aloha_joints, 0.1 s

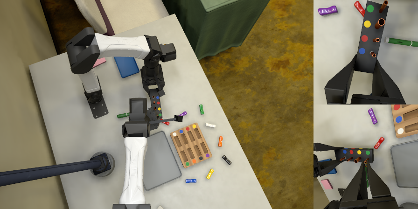R joints 68 15 94 49 97 -106, 282 84 121, 25 29 -92, -8 -94 -32, 7. L joints 4 5 117 63 72 80, 310 189 69, -10 -30 -95, -97 24 2, 40. Camera 198 -125 1061, 10 26 -96, 93 -38 0
[0.072, 0.084, 2.039, 1.097, 1.263, 1.397, 0.53, 1.189, 0.262, 1.638, 0.863, 1.696, -1.852, 0.09]

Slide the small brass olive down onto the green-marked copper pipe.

[0.072, 0.084, 2.039, 1.097, 1.263, 1.397, 0.40, 1.189, 0.278, 1.649, 0.835, 1.695, -1.852, 0.00]
